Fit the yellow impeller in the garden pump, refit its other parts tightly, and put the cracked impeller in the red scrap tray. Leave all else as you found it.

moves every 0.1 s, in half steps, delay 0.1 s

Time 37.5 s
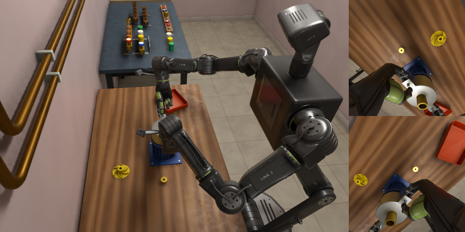C541 R490703483514547413497588547020t516536621i524571625m506572625r490540561l479540555e546681553 L495701444490547588488412545021t516464621i524429626m506427626r490460561l479460555e550689370

Rr500501497l500500498 Lt499510503i500504499m500505499r500500505l500501504
Rl500501498 Lm500507499
Rt499490503i500497500m500495500r500500505l500499504 Li499506499
R502488500t499490502i500496500 L504492496m500509498l500500502
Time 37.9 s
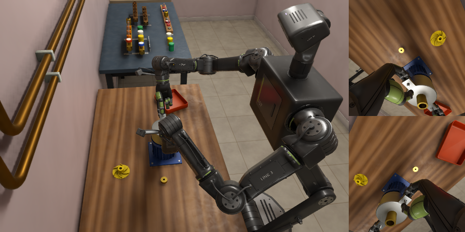C541 R490702484513547413497588547019t516536622i524569625m506571625r490541558l479540553e546681553 L495701444490546588488412545030t515472624i525428626m507427627r490460565l479461558e550689370

R504490500m500496500l500499504 L504492496i499507499m499509497r500500501
R504494498i500497500m500495499r500500502l500500502 Li499507499m499510497
Ri499496499r500500502l500500502 Li499508499
Rm500495498 Lm500511496
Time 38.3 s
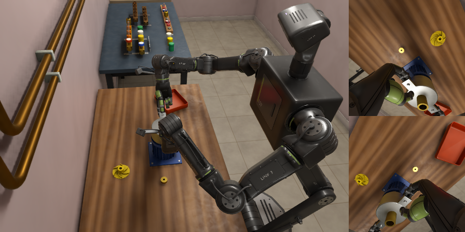C541 R490701484513547413497588547028t515526624i524569626m507570626r490540564l478539558e546680553 L495700444490547588488412545030t515474624i524429626m506428627r490460566l479461559e550688370

Ri499496499m500494498r500500502 L504492498i499509498m500512496
Lm499512495
Li498510498m499513495
Li498510498m499513495
Li498510497m500514494
Rt500505500i500498500m499497499 Lt500494500i499507498m500508497
R504496500t500502500i500499500m500498499 L504492496t500498500i500505499m500505498
R504498502t500505499i500496499m500496499r500501499l501501499 L504492494t500494498i500507499m500506498r500500499l500500499
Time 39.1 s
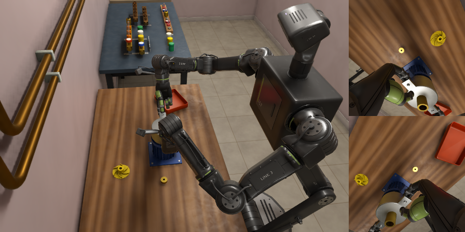C541 R490701484513547413497588547026t515527624i524568625m507569626r490540566l478539559e546681553 L495701444490546588488412545028t515473624i523430626m507429626r490460566l479461559e550689370

R504496502t501509497i499493498m500493497r500500497l501501497 L505490492t501490497i499510498m499510497r500500497l501500497
R502492502t501513496i499491498m499491497 L505488492t501486495i498513497m499512496
R502486502r500500497l500500497 L503482492498500500500t501490497r500500497l501499497
R504480502500500502500t500507498i499493498m500492498r500500497l500500498 L505474492498500504500r500500497l500500497
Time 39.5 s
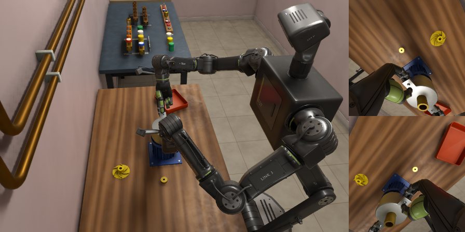C541 R490701484514547413497588547013t516537622i523564625m506566625r491540564l479540557e546680553 L495700443490546588488412545018t516462622i524429626m506428627r490460563l479461557e550689369

R506470500t500504499i499494498m500493498r500500497l500500498 L505460494498500506500t500499500l500500498
R506458500t500503500i499494499m500493498r500500497l501501498e490476505 L505446492498500506500r500500497l500500498
R504446500t500503499m500493497r500500497l501501498e487462509 L505430492r500500497l500499498
R504438500500500502500t501504499i500493498m500492497l500501498e483456507 L505424490l500499498e473452494
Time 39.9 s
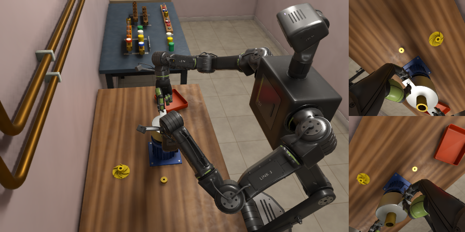C541 R490696484513547413496588547005t516543620i523561624m506563625r491540560l479540554e545678554 L495696444489547588490412546016t516457620i524427627m506425627r491460560l479461554e549687369

R507440493t501505499r499501498l500500498e482458505 L509444487t500497499i500507498m500507498r499499498l500499498e480446476
R511442485i499492498r499501498l500501498e484458505 L510452475498502500500m500505499e489442459
R529462464500504500500t500506498i499493498e492472505 L522470452500506500500t501495499l500499499e509454437
R550486444500510500500r500501499l500501499e498492500 L537492431500510500500i499506499m500505499r500499499e530478427
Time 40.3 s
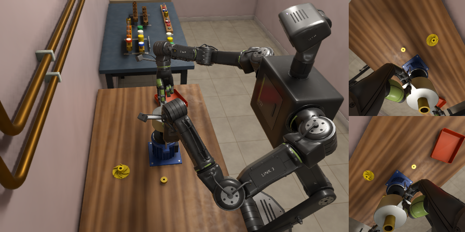C541 R491683483513547413495588547004t517542621i524560625m507562625r490541558l479541552e542668556 L497682441489547588492412546005t516458621i523439624m506437624r490460557l479459552e545676364

R561498433502512500500 L546502420500512500500t501494498m500505498l500499499e542492426
R563502431502510500500 L548504418500512498500t500493498i499507499m500506498r500498499e546484424
R561504433500510500500m499493498r500502499 L544506420500510498500t500492497i499507498m500507498e550488428
R559504433500510500500 L542506420498510498500i499507498
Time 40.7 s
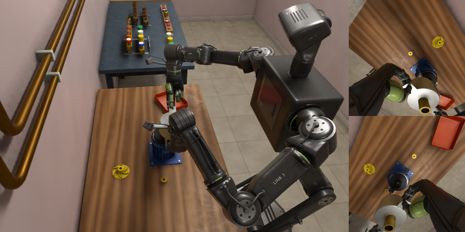C541 R502682469506547412499588547004t517542621i524560625m507562625r490541557l478542551e541668554 L506681427496546589496411546004t516458621i523439625m506438625r490458556l478458551e553672348

R559502433500510498500 L544508422498512498500t501490496i499508497
R559504435500510498500 L544510422500512500500i499508498m499507497
R559514435500512500500 L540528427500510500500
R555526439500512500500t501510497i499493498m500493497 L535546435498508498500
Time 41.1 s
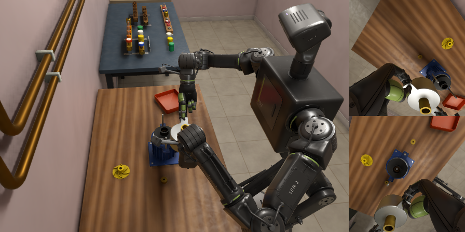C541 R514683454500547412503588547004t516541621i524560625m506561625r490543556l478542551e536671547 L515683411503546589500411546004t516458622i524440625m506439625r490457556l478458551e565671336

R543548456500508500500 L525564456498506498500
R526570474i499492498 L514578477
R513582489 L507584493
R508586497m499492497 L504584500
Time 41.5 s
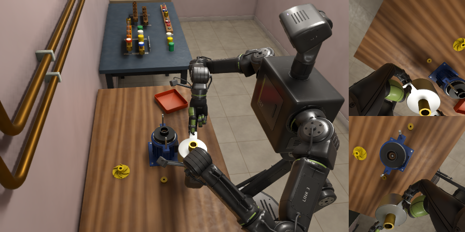C541 R522694443494547412505588547003t517542622i524560625m507561625r490543556l478542551e535678541 L520696401507546588501411546004t516458621i524440626m506439625r490457556l478458551e576675330

R504586502 L504584502
R502586502 L504582504
R502584500 L504580504e517536515
R504582500 L502576502e515534515
